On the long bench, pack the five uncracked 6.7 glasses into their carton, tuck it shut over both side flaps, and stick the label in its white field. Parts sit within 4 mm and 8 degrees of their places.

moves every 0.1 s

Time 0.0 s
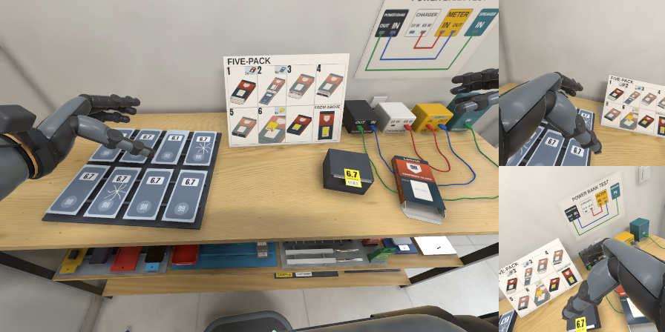C549 R600550330429554545557508582096t517487622i529606624m506607625r482607621e615595237 L451559318562562548546521414096t517513622i529394624m506393625r482393621e374572216 E493549

hold
E490502
E465508
E432516
E401523
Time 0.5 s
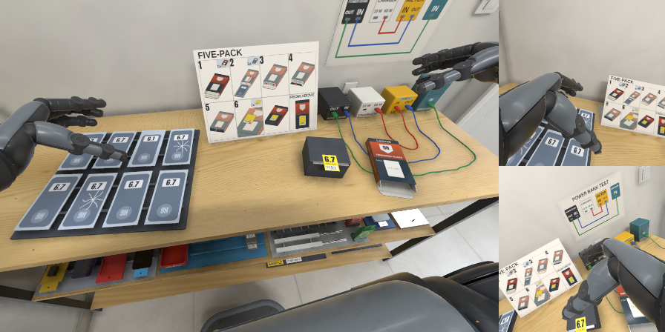C552 R580549346422554532542508590096t517487622i529606624m506607625r482607621e611594257 L436558308553562558560521423096t517513622i529394624m506393625r482393621e378571195 E483551

E384527
E384526
E402522
E436515
hold
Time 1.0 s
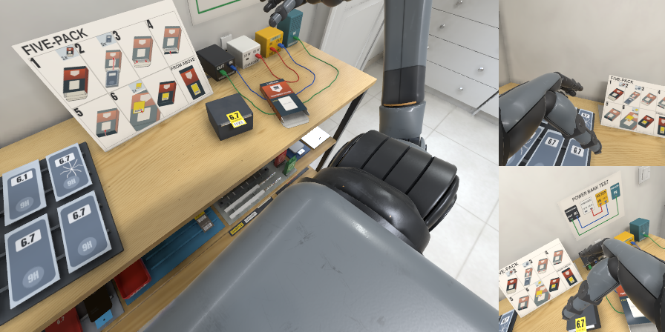C559 R510546372417554489492508599096t517487622i529606624m506607625r482607621e581591310 L403555267517562577591521463096t517513622i529394624m506393625r482393621e409568140 E454558

hold
hold
hold
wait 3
E512502
E537506
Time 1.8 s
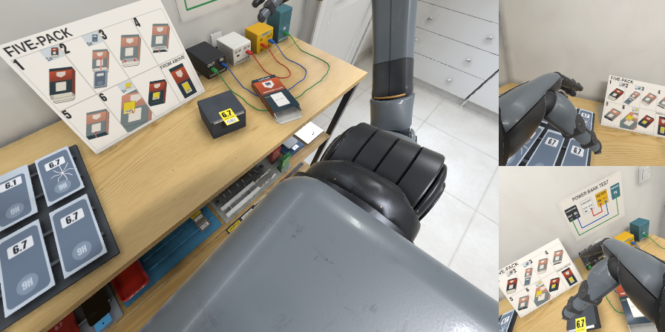C559 R508546372417554488490508599096t517487622i529606624m506607625r482607621e580591312 L403555266516562577591521465096t517513622i529394624m506393625r482393621e410568139 E453558

E571512
E603518
E628522
E641524
E642524
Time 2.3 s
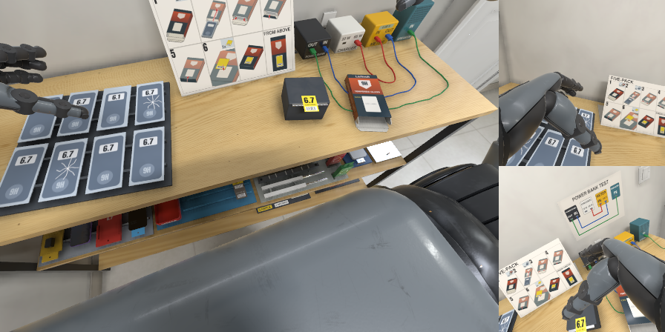C564 R580544349422554532542508590096t517487622i529606624m506607625r482607621e611589261 L436553312553562558561521423096t517513622i529394624m506393625r482393621e378566198 E483563

E628522
E603518
E569512
hold
hold
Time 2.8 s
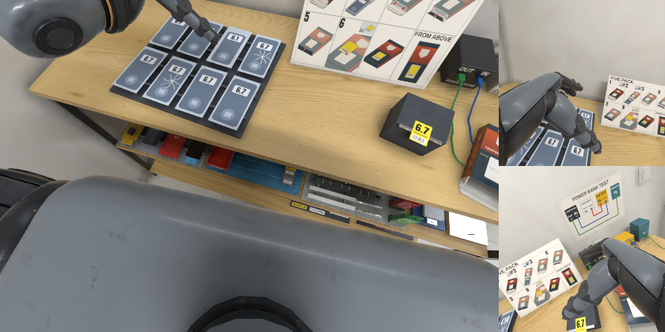C569 R630542295448554566582508557096t517487622i529606624m506607625r482607621e612587203 L485551334575562524514521403096t517513622i529394624m506393625r482393621e379564265 E513569

hold
hold
hold
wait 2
E498490
E496468
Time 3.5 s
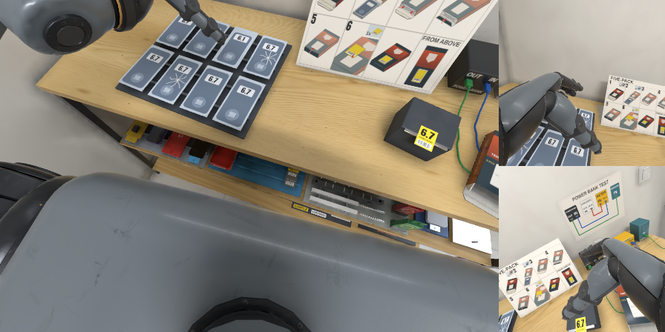C568 R630542293449554567582508556096t517487622i529606624m506607625r482607621e612588201 L487551334575562523513521403096t517513622i529394624m506393625r482393621e379564266 E514568

E493444
E492434
E494447
hold
hold
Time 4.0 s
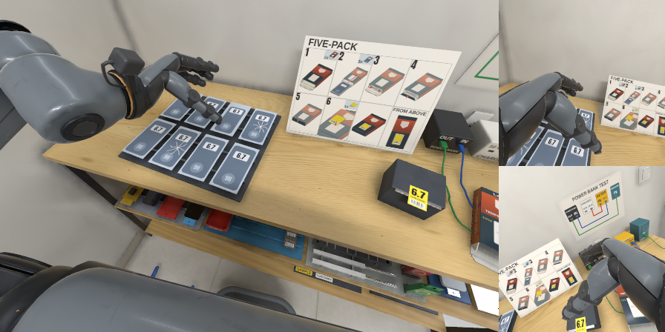C553 R629548293447554565581508559096t517487622i529606624m506607625r482607621e613593200 L484557330574562526516521404096t517513622i529394624m506393625r482393621e378570259 E512552

hold
hold
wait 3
R500503500e500503500 L500503500e500503500
R500510500e500510500 L500510500e500510500
R500516500e500516500 L500516500e500516500
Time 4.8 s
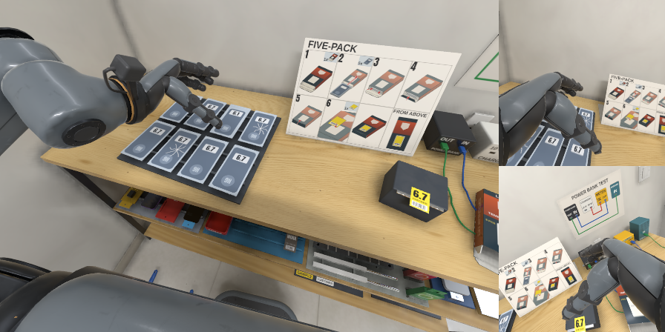C553 R628549293447554565581508559096t517487622i529606624m506607625r482607621e613593200 L483558330574562526516521404096t517513622i529394624m506393625r482393621e378569258 E512552

R500516500e501516500 L500516500e500517500
R500511500e501511500 L500511500e500511501
hold
hold
hold
